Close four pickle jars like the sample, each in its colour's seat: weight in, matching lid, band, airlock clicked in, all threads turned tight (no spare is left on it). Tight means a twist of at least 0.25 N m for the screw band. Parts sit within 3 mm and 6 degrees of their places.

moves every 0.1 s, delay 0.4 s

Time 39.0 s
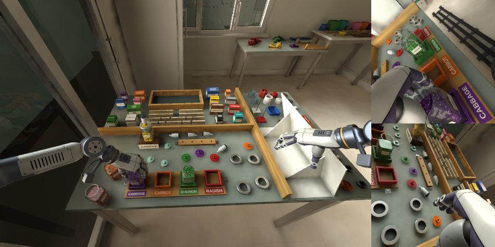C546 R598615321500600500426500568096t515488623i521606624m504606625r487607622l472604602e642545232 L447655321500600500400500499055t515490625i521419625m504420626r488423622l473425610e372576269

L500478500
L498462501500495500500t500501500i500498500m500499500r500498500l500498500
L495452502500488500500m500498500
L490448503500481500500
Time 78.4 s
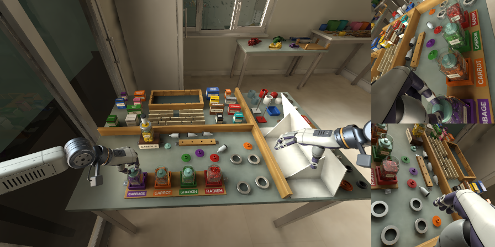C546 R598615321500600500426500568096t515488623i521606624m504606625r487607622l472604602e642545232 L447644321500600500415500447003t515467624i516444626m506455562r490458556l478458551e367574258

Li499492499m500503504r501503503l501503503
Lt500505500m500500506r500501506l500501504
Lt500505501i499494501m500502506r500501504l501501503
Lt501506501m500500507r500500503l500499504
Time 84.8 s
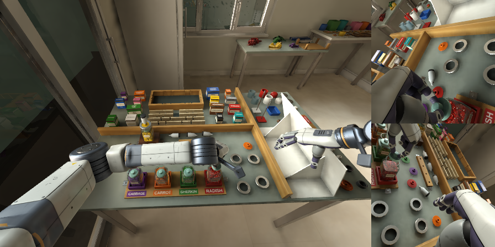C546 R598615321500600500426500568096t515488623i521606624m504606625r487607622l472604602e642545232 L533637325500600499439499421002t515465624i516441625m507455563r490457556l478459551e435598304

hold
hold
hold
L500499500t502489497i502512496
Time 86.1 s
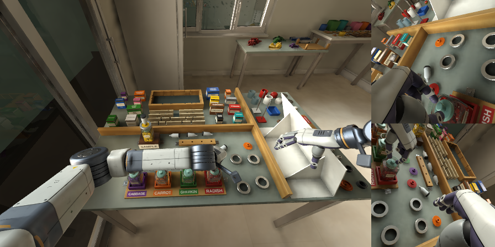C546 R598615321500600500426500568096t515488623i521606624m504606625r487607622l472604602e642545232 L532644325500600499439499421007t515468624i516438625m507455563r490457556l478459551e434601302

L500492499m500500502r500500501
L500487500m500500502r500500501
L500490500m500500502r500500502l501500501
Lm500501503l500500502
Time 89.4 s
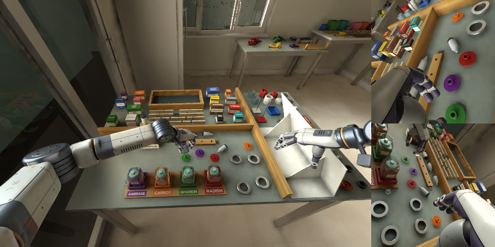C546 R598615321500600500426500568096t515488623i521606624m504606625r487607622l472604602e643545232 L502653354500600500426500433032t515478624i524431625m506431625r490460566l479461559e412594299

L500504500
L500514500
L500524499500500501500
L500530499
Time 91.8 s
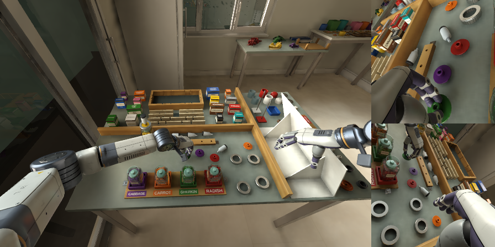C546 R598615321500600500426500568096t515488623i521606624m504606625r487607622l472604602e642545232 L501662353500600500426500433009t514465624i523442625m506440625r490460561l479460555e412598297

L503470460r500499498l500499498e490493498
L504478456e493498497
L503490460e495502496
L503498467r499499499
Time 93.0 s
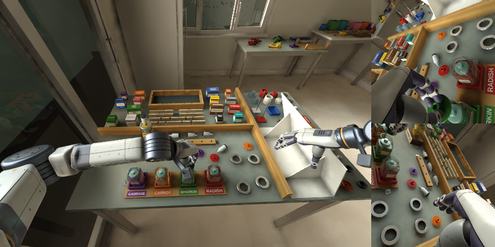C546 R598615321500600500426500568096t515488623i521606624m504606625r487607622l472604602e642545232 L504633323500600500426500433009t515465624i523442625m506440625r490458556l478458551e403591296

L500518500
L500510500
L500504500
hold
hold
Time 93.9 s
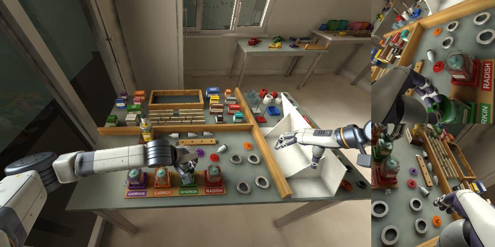C546 R598615321500600500426500568096t515488623i521606624m504606625r487607622l472604602e642545232 L504642323501600500426500433009t515465624i523442625m506440625r490458556l478458551e403595294

Lt500506500i500492500m500492500r500501502l500501501
Li500493500m500494500r501503503l501503503
Lm500497500r500501506l501502505
L502496504t501502500i500497500m500499500r500501504
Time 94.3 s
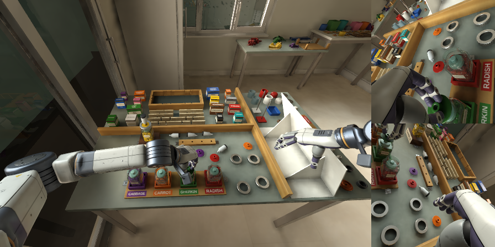C546 R598615321500600500426500568096t515488623i521606624m504606625r487607622l472604602e642545232 L504642323501600499426500433013t514468624i524440625m506439625r490458556l478458551e403595294

L505486512r500500503l500500502
L510482524i500499500r500500502l500500502
L516491539t500501500r500500502
L521506549r500500502e528493519
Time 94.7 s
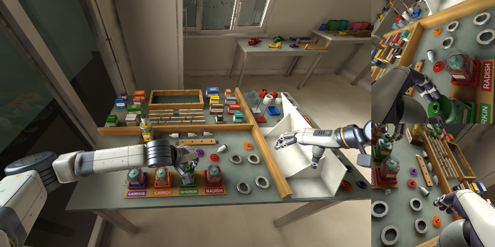C546 R598615321500600500426500568096t515488623i521606624m504606625r487607622l472604602e642545232 L504642323501600499426500433026t514473624i524433625m506432625r490460561l479461555e403595294

L522518552r500500502l500500502
L521525551501500500500r500500502
L519531547
L517532541r500500501l501500501
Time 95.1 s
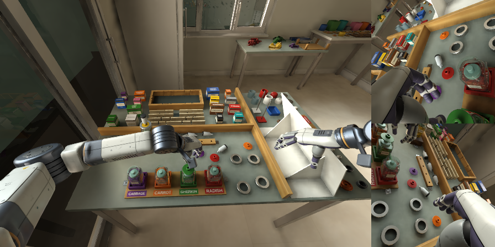C546 R598615321500600500426500568096t515488623i521606624m504606625r487607622l472604602e642545232 L509637335500600499426500433027t515474624i524432625m506432625r490460563l478461557e408592299

L513529531501499500500
L508522520
L503512509
hold
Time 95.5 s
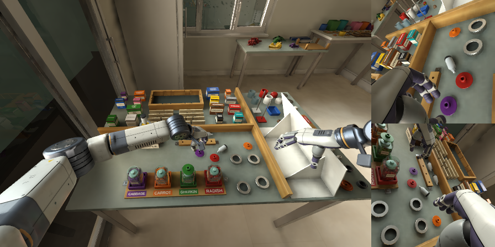C546 R598615321500600500426500568096t515488623i521606624m504606625r487607622l472604602e642545232 L517647354500600499426500433028t515475624i524432625m506432625r490460565l478461559e421593304

L500500500501500500500
L500500499
hold
L500501500
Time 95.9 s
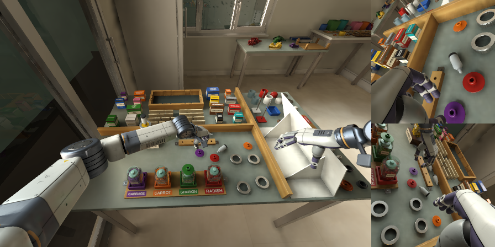C546 R598615321500600500426500568096t515488623i521606624m504606625r487607622l472604602e642545232 L520655361500600500426500432028t515475624i524432625m506432625r490460566l479461559e430595305

L500509500
L500520500
L501530499499501500500
L501532499t500497500i500504500m501503500
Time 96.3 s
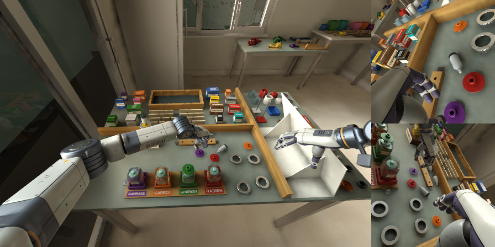C546 R598615321500600500426500568096t515488623i521606624m504606625r487607622l472604602e642545232 L520655361500600500426500432028t515475624i524432625m506432625r490460566l479461559e430595305

L501527500t500495500i500505500m501504500e508508496
L500520500i500505500m500504500e506505498
L500511500t500496500i500505500m500505500
Lt500496500i500505500m500505500
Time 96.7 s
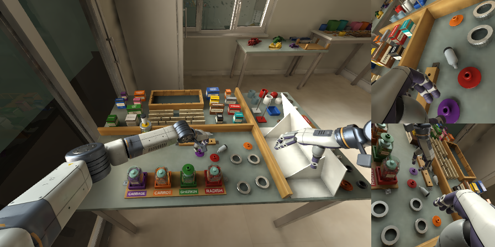C546 R598615321500600500426500568096t515488623i521606624m504606625r487607622l472604602e642545232 L520663361500600500426500433028t515475624i524432625m506432625r490460566l479461559e432598304

Li500505500m500505500
Lt500496500i500505500m500505500
Lt500501500i500506500m500499500
Lt500497499i500502499m500501499
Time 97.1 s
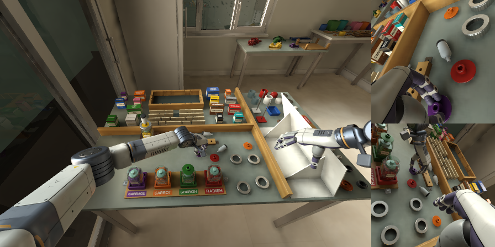C546 R598615321500600500426500568096t515488623i521606624m504606625r487607622l472604602e642545232 L520670361500600500426500433017t515470624i524438626m506438625r490460566l479461559e435601303

Lt501490497i499503498m499504498r500499498l500500499
Lt502482494i498505497m499508497r500500497l500500497
Lt502482494i498506497
L497496499t501484495i499507498m500508497r500500497l501500497
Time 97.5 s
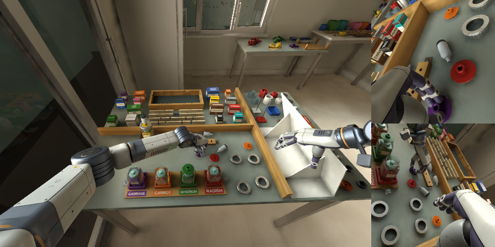C546 R598615321500600500426500568096t515488623i521606624m504606625r487607622l472604602e642545232 L520670361500600500426500433012t515469625i524443626m507440625r490460566l479461559e435601303

L491484496r500500497
L482471491t500490497i499505499m500507497r500500497l501499498
L471464485t499491497r500500497l500500498
L462463480t499490497l500500498
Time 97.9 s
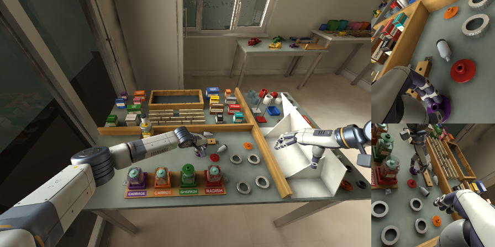C546 R598615321500600500426500568096t515488623i521606624m504606625r487607622l472604602e642545232 L520670361500600500426500433009t516465624i523443625m506441625r490460563l479461557e435601303

L458465477t500488496i499506498m500508497r500499497l500500498
L457468476t500486495m500509496l500499498e450482487
L455471475t501485495i499506497e451480484
L455473476r499499499l500499499
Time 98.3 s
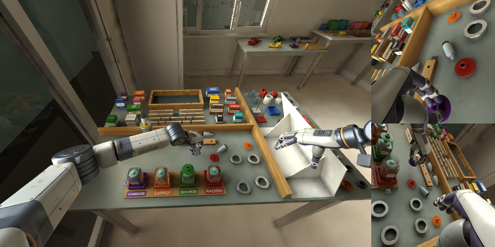C546 R598615321500600500426500568096t515488623i521606624m504606625r487607622l472604602e642545232 L512659357500600500426500433009t516466624i523443625m506440625r490460560l479460554e424598302

L454475475l500499499
L453476475
L452478474r500499499
L452481474
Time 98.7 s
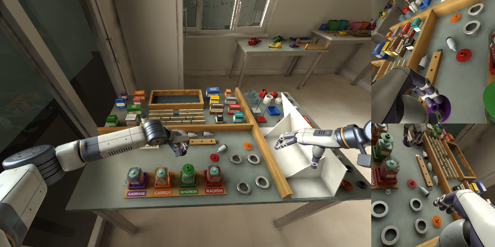C546 R598615321500600500426500568096t515488623i521606624m504606625r487607622l472604602e642545232 L494646347500600500426500433008t515466624i524444625m506441625r491459557l479460552e404591296

L451483474500500501500
L450485473
L451490473
L455496476
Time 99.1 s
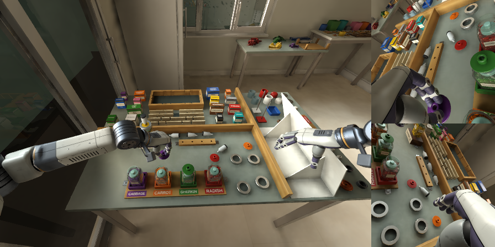C546 R598615321500600500426500568096t515488623i521606624m504606625r487607622l472604602e642545232 L475637336500600500426500433008t515466624i524444624m506441625r490458556l478459551e386584285

L464503481t500487496i499504499r500499500
L476506487t500490497i499502500m499507497
L488504494
Li499503499
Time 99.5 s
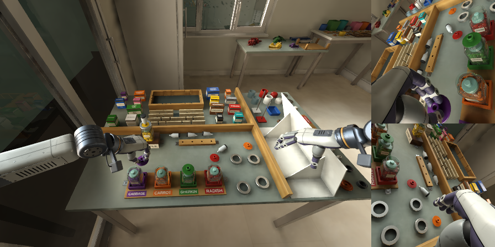C546 R598615321500600500426500568096t515488623i521606624m504606625r487607622l472604602e642545232 L455632326499600501426500433008t515466624i524444624m506441625r490458556l478459551e370575267

hold
hold
L500511499499500499500
L500522499499500498500e502504503
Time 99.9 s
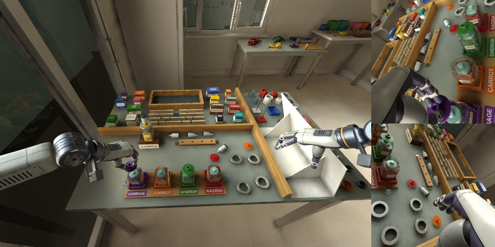C546 R598615321500600500426500568096t515488623i521606624m504606625r487607622l472604602e642545232 L447633321499600500426500433009t515466624i523443625m506441625r490457556l478459551e365570255

L500525499
L500518501
L500510500
hold
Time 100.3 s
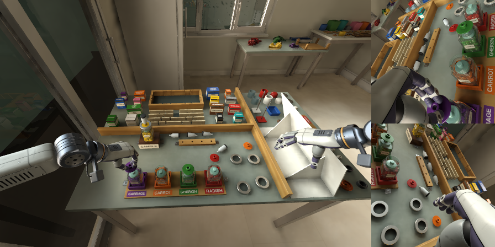C546 R598615321500600500426500568096t515488623i521606624m504606625r487607622l472604602e642545232 L447636321500600499426500433009t515466624i523443625m505441625r490457556l478459551e365570256

hold
Lt499488496i499504498m500508496
hold
Lt499494498i500502499m500504498
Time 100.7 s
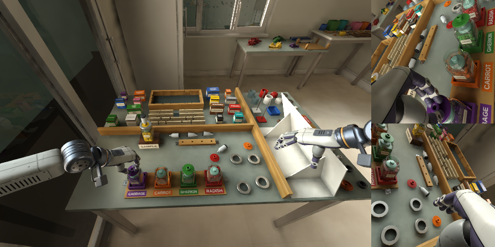C546 R598615321500600500426500568096t515488623i521606624m504606625r487607622l472604602e642545232 L447642321501600499426501433009t515466624i523443625m505441625r490457556l478459551e366572256

L500500500t501500500i500500501m500500501
Lt500502500i500498500m500498500
Lt500504500i500496500m500496500
Lt500507500i500490500m500493500r500501502l500501501
Lt500508500m500493500r500502504l501503503
Lt500507500m501496500r500501503l500502505
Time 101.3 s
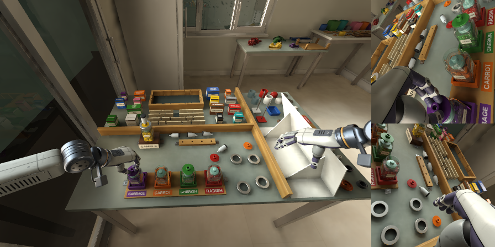C546 R598615321500600500426500568096t515488623i521606624m504606625r487607622l472604602e642545232 L447642321501600499426500433011t516467624i524442625m505440625r490457556l478459551e366572256

Lt499505500r500501506
Lt500499500l500500502
Rr500499500 Lr500501505l501500502
Ri501500500m501500500r500480501l501492504 Lr500500502
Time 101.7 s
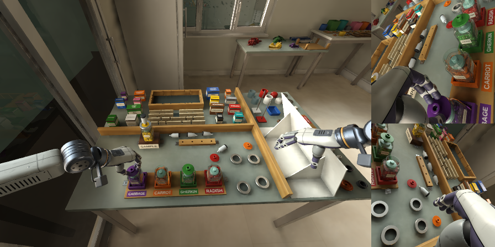C546 R598615321500600500426500568096t515488623i521606624m504606625r487607622l472604602e642545232 L447642321501600499426500433026t515474624i523433625m506433625r490459559l479461553e366572256

Ri502500500m502500500r501448487l503463506 Lr500500502l501500502
Ri502500500r502437457l507439486 Ll500500502
Rr502458447l506447460
Rr502486461l505473456
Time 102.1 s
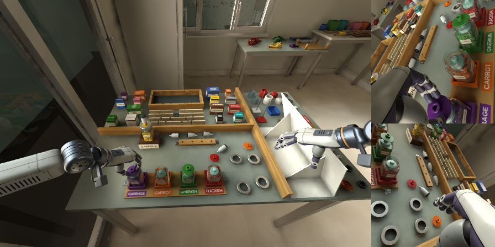C546 R598615321500600500426500568096t515488623i521606624m504606625r487606622l472604602e642545232 L447642321501600499426500433027t515475624i523432625m506432625r490460565l479461557e366572256

Rr501499487l501496474 Ll500500501
Rr500500498l500500491
R498501501t500505501i501492501m500494500r500500497l500501494 L499498500t500499500i500501500m500501500
R489507506501501500500t500512501i501485501m500488500 L496486497499498500500t500493499i500504499m500504499r500500499l500499499
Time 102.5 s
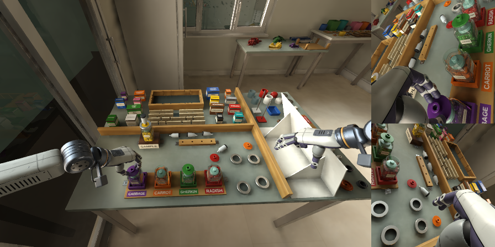C546 R598615321500600500426500568096t515488623i523606624m506606625r489540576l479539579e642545232 L447642321501600499426500433027t515474624i523432625m506432625r490459566l479461559e366572256

R478515513t500513501i500486501m500488500 L490472493500496500500t501486497i499507498m500507498r500500497l501500497
R468522518500501500500t500513500i500489500m500488500 L480463487500493500500t500501500i500499500m500499500r500501500l501500500
R463525521500502500500t500512500i500489500m500488500 L471460481500491500500t499506501r500500501l500500501
R459527523500502500500t500513500i500489500m500488500 L466459476500490500500t499508502
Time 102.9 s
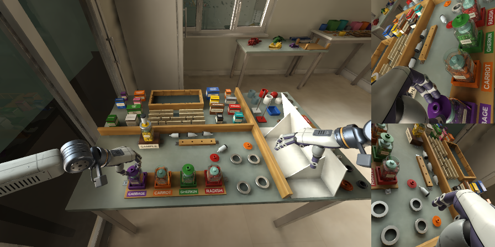C546 R598615321500600500426500568096t515491624i524600625m506603625r490540568l479539561e642545232 L447641321501600499426500433026t515474624i523433625m506433625r490459566l479461559e366572256

R459527523500502500500t500513500i500489500m500488500 L464461474500490500500l500500501
R459528523500502500500t500511500i500488500m501488500 L463462474500490501500
R459528523t500510500i500493500m501488500e486532541 L462462474500490501500
R459528523501502500500t500508500i500494500m500495500 L463464474499490500500
